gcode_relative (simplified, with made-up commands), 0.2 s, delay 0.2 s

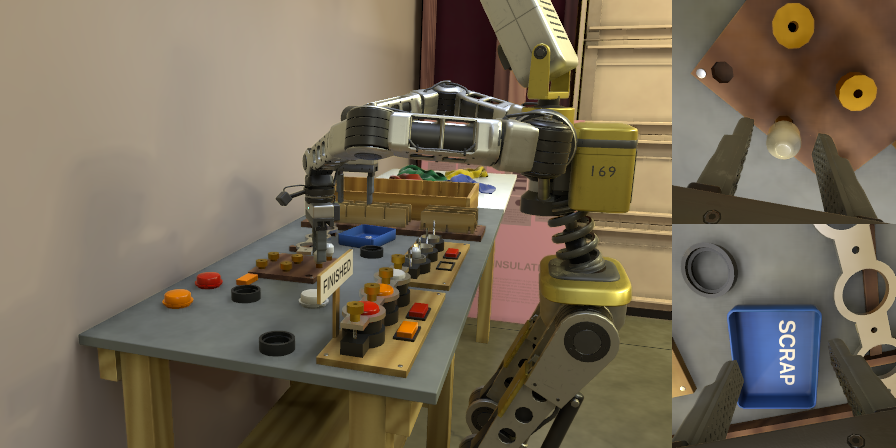R 498 -168 128, 0 0 -100, 100 -2 0, 68. L 508 84 46, 0 0 -100, 48 -87 0, 47. Base. Camera 65 1339 417, 30 -93 -22, -95 -31 0

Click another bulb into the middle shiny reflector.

T2 G91 G1 X0.0 Y0.0 Z0.0 A0.0 B0.0 C0.0 S13.5
